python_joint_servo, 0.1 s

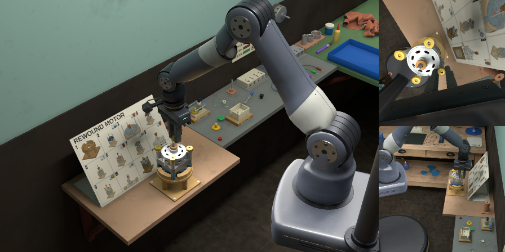R joints 13 48 83 -1 49 110, 534 -108 159, 0 -1 -100, 84 -53 0, 19. Torso joints 496. Base. Camera 54 1064 1189, 27 -74 -62, -94 -34 -1
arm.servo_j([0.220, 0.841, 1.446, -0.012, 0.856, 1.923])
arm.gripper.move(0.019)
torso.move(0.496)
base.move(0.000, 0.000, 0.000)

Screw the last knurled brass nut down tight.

arm.servo_j([0.221, 0.840, 1.451, -0.006, 0.849, 2.405])
arm.gripper.move(0.010)
